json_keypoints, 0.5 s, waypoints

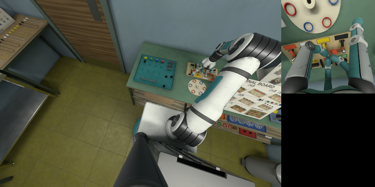R 649 -189 80, -1 2 -100, 91 41 0, 9, tips 0 -12 132, 95 -31 143, 7 10 132, -8 10 132, -89 -29 145. Base. Camera -3 201 818, 35 10 -93, 28 -96 0
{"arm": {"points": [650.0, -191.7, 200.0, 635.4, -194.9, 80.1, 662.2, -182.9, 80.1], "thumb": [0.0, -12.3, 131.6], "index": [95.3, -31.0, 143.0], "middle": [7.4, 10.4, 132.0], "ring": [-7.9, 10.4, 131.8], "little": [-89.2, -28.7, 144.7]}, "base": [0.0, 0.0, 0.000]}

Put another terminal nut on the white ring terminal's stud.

{"arm": {"points": [677.1, -273.7, 180.5, 667.5, -275.1, 60.5, 685.9, -267.1, 60.6], "thumb": [0.0, -8.6, 129.1], "index": [100.4, -32.9, 139.8], "middle": [5.3, 7.3, 129.3], "ring": [-5.6, 7.4, 129.2], "little": [-89.4, -28.6, 144.6]}, "base": [0.0, 0.1, 0.000]}
